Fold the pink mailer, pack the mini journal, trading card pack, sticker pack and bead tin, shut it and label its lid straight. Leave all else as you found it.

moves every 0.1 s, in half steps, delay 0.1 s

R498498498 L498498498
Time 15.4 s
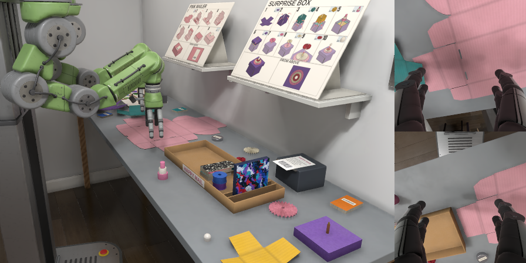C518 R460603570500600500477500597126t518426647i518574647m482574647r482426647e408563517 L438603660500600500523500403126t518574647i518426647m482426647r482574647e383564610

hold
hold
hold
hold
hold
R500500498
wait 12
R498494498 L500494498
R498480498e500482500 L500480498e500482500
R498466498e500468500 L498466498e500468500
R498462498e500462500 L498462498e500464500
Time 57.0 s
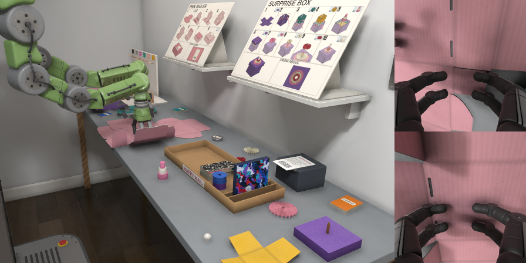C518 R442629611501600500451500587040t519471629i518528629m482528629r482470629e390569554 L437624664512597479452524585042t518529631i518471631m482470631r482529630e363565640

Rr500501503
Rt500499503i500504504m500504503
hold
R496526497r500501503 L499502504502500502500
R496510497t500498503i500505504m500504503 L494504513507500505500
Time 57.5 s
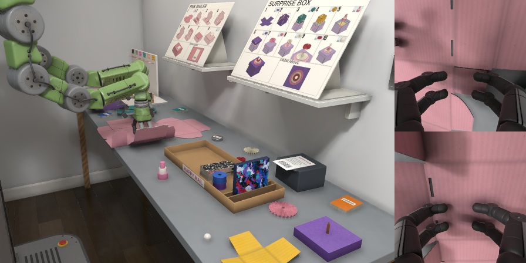C518 R442629611501600500451500587040t519472631i518528630m482528630r482471630e390569554 L438624665512597479452524585042t518529631i518471631m482470631r482529630e364565640

R494496497 L489506524513502506500
R494494497r500500502 L485504528517502508500
L483504526517500508500
R496498499t500500498r500499499 L488508514511500505500
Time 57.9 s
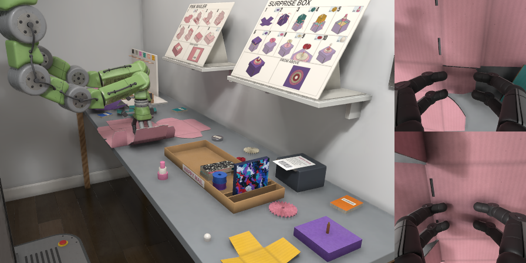C518 R442628611500600499451500587045t519470633i518531633m482531633r482472633e390569554 L436625670507599488452514587042t518529631i518471631m482470631r482529630e364565640

Ri500501500m500500499r500499498 L494514503
Rt500501498m500498498 L498518498
R500500500500502500500i500498498m500497498 L500518498498500498500
Ri500497498 L506510485492500497500
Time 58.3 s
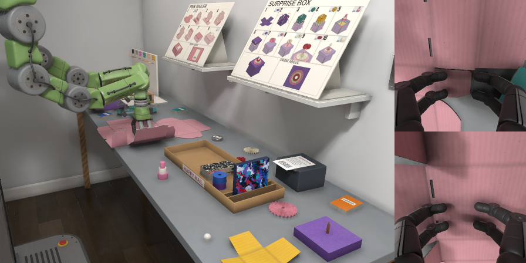C518 R442628611500600500451500587045t519471631i518532633m482531632r482471631e389569554 L435628671505599491452511587042t518529631i518471631m482470631r482529630e364566639

R498498500 L513500472487500494500
Ri500498499 L516500464485500492500
R498502500 L516500464485500492500r500500501
R498518498 L509500475489500493500
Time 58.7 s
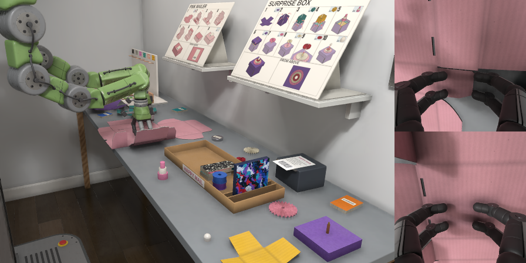C518 R441628611500600499452500588042t519471631i518529631m482529631r482471631e390569554 L438628666510598483453520586043t518529630i518471631m482470631r482529630e364565639

R500532498
R500530496 L499504494t500499501
Ri500501501r500501501 L501504496498500500500
Ri500501502 Lt500498500
